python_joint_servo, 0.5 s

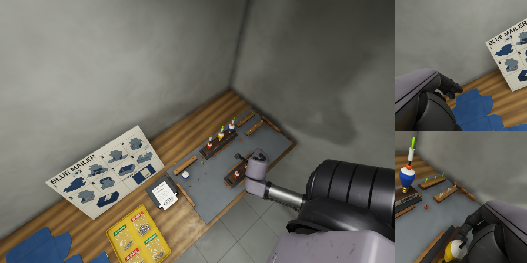R joints -40 19 109 -23 -74 116, 171 -461 144, 10 1 -100, -8 -100 -1, 14, tips 15 25 124, 22 64 126, 5 44 67, -12 41 59, -27 39 54. L joints 3 26 131 21 -94 17, 450 340 395, 0 0 -100, -100 0 0, 96, tips 15 12 123, 26 -105 124, 5 -106 125, -16 -106 122, -40 -102 103. Torso joints 751. Base. Head -54 60. Camera 199 -54 987, 29 -40 -87, -81 -58 0
right.servo_j([-0.706, 0.326, 1.904, -0.399, -1.300, 2.020])
right.gripper.move(0.014)
right.move_thumb(0.015, 0.025, 0.124)
right.move_index(0.022, 0.064, 0.126)
right.move_middle(0.005, 0.044, 0.067)
right.move_ring(-0.012, 0.041, 0.059)
right.move_little(-0.027, 0.039, 0.054)
left.servo_j([0.052, 0.452, 2.284, 0.370, -1.636, 0.290])
left.gripper.move(0.096)
left.move_thumb(0.015, 0.012, 0.123)
left.move_index(0.026, -0.105, 0.124)
left.move_middle(0.005, -0.106, 0.125)
left.move_ring(-0.016, -0.106, 0.122)
left.move_little(-0.040, -0.102, 0.103)
torso.move(0.751)
base.move(0.000, 0.000, 0.000)
head.move(-0.948, 1.052)

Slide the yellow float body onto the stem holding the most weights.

right.servo_j([-0.682, 0.301, 1.824, -0.427, -1.240, 2.032])
right.gripper.move(0.000)
right.move_thumb(0.015, 0.031, 0.123)
right.move_index(0.022, 0.057, 0.124)
right.move_ring(-0.011, 0.041, 0.060)
right.move_little(-0.027, 0.040, 0.053)
left.servo_j([0.052, 0.452, 2.284, 0.371, -1.635, 0.290])
